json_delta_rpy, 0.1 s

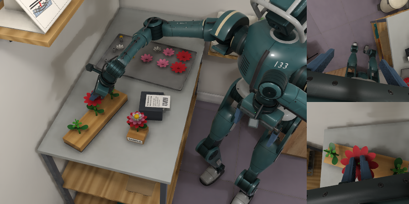R 576 -490 182, 36 -42 -83, -75 -66 1, 12. L 390 147 400, 0 0 -100, 0 -100 0, 110. Base. Camera 997 346 1197, -44 -47 -76, -73 68 0

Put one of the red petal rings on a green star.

{"right": {"position": {"x": 22.7, "y": 4.1, "z": -0.7}, "rotation": {"roll": 0.0, "pitch": 0.0, "yaw": 3.0}, "grip": 0.00}}
